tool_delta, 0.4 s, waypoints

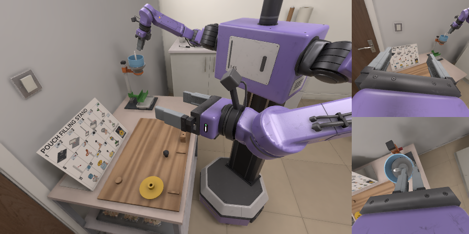R -249 299 1117, -42 89 20, 40 -2 92, 16. L -16 222 330, -80 7 60, 60 14 79, 94. Base. Camera 710, -4 62 79, 100 6 0

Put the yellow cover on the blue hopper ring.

R407359496497496469532 L500500500
